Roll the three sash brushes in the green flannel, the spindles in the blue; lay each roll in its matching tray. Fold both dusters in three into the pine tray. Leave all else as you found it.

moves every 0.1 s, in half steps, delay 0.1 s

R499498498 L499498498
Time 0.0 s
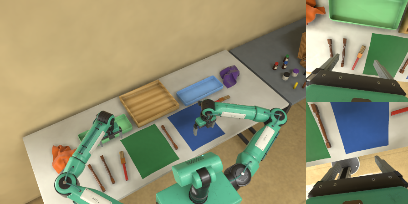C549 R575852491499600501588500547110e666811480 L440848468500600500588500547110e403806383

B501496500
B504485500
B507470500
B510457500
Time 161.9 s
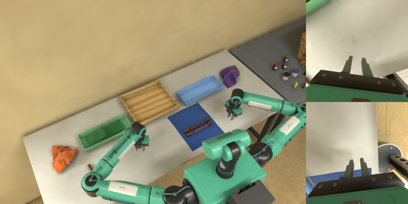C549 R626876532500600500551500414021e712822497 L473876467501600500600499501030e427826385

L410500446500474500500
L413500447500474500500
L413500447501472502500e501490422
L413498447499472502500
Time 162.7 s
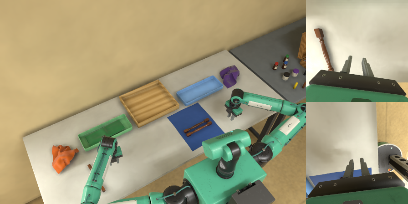C549 R626876532500600500551500414021e712821497 L437876446500600501592499538035e429825351

L413504449500476500500
L416514450499478502500
L428524457499484502500
L451530471500492500500
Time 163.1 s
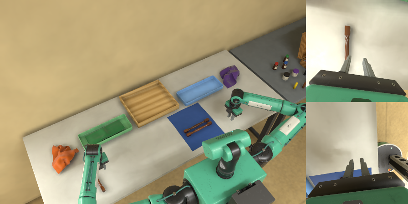C549 R626876532500600500551500414021e712821497 L419878435500600500585500553037e431825342

L474524485
L490512495
hold
hold
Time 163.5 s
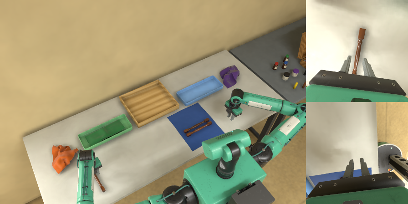C549 R626876532500600500551500414021e712821497 L414883433501600500583499555037e431825341

hold
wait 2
L504496501
hold
hold
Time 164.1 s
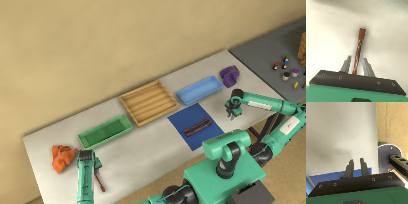C549 R626876532500600500551500414021e712821497 L414883433501600500584499555037e431825341

hold
L503514495501498502500
L503530495499496502500
L503538495
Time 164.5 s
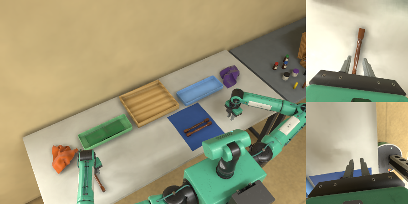C549 R626876532500600500551500414021e712821497 L414885433500600500583500556037e431826341

L501536498500498500500
L501522498
hold
hold
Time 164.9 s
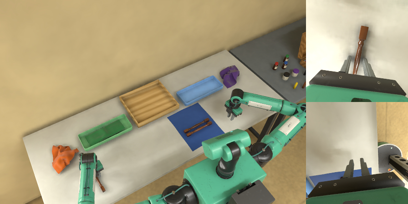C549 R626876532500600500551500414021e712821497 L415891432500600500582500557037e431826341

L502498499500500500463
hold
hold
hold
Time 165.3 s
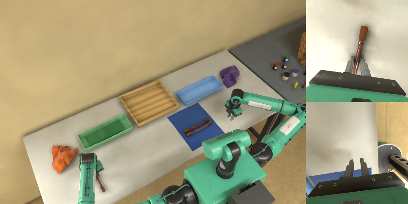C549 R626876532500600500551500414021e712821497 L415891432500600500582500557016e431826341

hold
hold
L502476499
L507454502
L521432508501504502500
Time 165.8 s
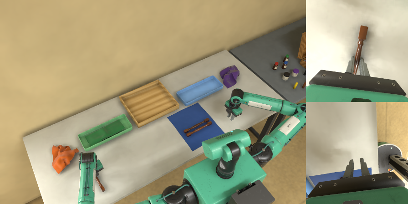C549 R626876532500600500551500414021e712821497 L415885433500600500582500557016e431826341

L541426517500508500500
L566448530500518500500e489492526
L585480539500524500500e487494540
L593494543500528500500e487498546
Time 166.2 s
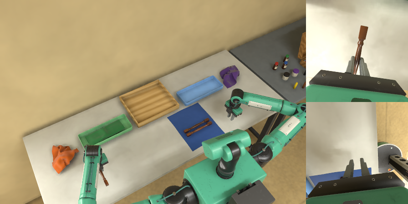C549 R626876532500600500551500414021e712821497 L427876439499600500588501547016e430824345

L595498544499528498500
L594498542499528498500
L594500542500528500500
L594500542500528500500
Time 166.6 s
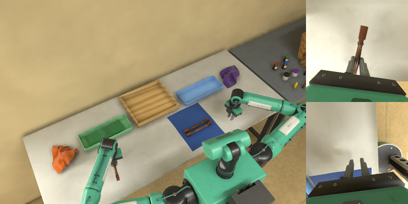C549 R626876532500600500551500414021e712822497 L450876449499600500597501525016e427825357

L597498544502526499500
L595498544502526499500e497500585
L595498544500528500500e498498589
L593498543500528500500e503500593
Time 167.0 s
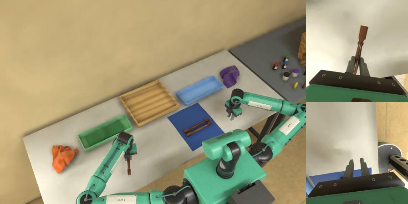C549 R626876532500600500551500414021e712821497 L467876458499600500600501508016e426826374

L594498542499528498500e508506596
L594498542499528498500e513504598
L594500542502528499500e520504600
L594500542502526499500e527502603
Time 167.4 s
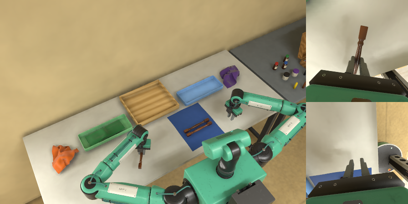C549 R626876532500600500551500414021e712821497 L490876468499600500599501485016e429826395

L593498543500526500500e531502601
L593498543500528500500e537500602
L593498543502528499500
L594498540501528498500
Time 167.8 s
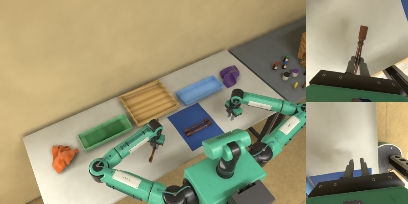C549 R626876532500600500551500414021e712822497 L507877477499600500595501468016e437826417

L593496543499528498500
L592498541500526500500
L592498541502526499500
L592498541502528499500e566496578
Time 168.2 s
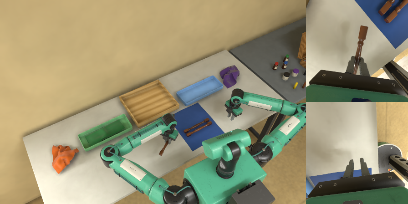C549 R626876532500600500551500414021e712822497 L529876487500600500585500447016e449827436

L593498543502528499500e574492578
Re497500503 L594498542502528499500
L592500541500528500500
L592496541500528500500
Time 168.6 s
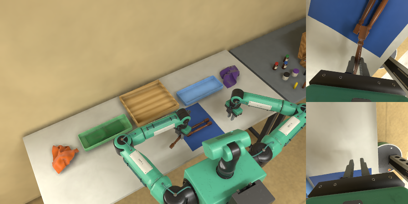C549 R626876532500600500551500414021e712821497 L547876496499600500574501433016e465825452

L592500541502526499500
L593498543502526499500
L592500541501526498500
L589512538501524498500
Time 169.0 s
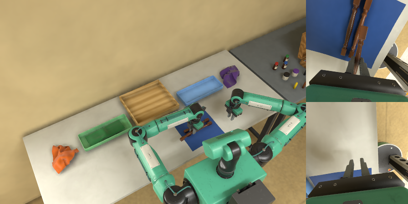C549 R626876532500600500551500414021e712821497 L567876505500600500559500419016e484826463

L580526536502520499500
L556538525500512500500
L532538515
L512524505502500499500
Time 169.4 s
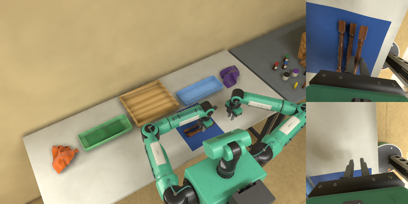C549 R626876532500600500551500414021e712821497 L580884512500600500551500414016e497830468

L500508500
hold
L499498496
hold
hold
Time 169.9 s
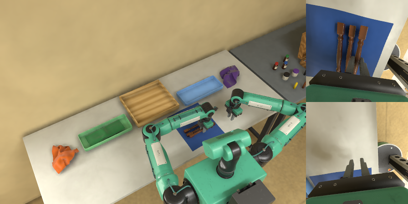C549 R626876532500600500551500414021e712821497 L580885512500600501551501414016e497830468

L497498497
L496496495
hold
hold
hold
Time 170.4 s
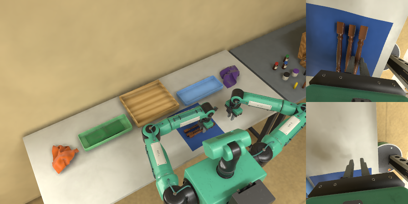C549 R626876532500600500551500414021e712821497 L580885511500600500551501414016e497830468

L499508498e500498500
L499516498
L499518498
L499518498
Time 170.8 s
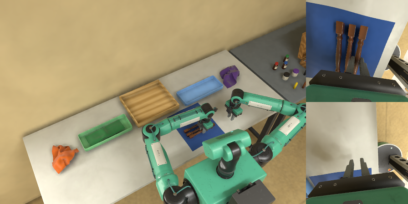C549 R626876532500600500551500414021e712822497 L580888512500600500551501414016e497831468

hold
L499502498
hold
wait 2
L499502498
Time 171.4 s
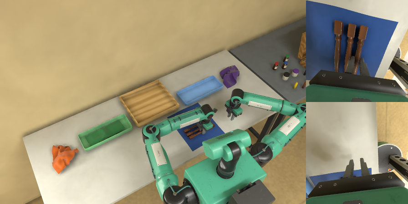C549 R626876532500600500551500414021e712822497 L580889512500600501551501414016e497832468

L499504498
L499506496
L499506496
L499506498
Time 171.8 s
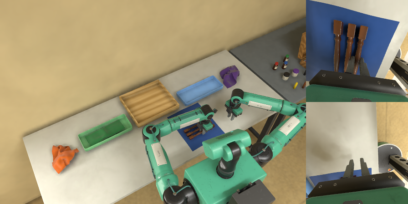C549 R626876532500600500551500414021e712822497 L580891512500600500551501414016e497833468

L499498498
hold
hold
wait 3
L499498496500500500510
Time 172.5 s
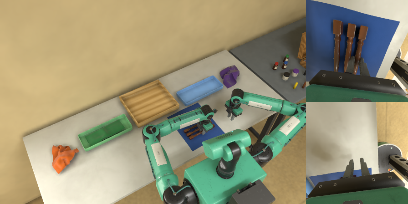C549 R626876532500600500551500414021e712822497 L580891512500600500551501414016e497833468

L499498496500500500504
hold
L499498498
hold
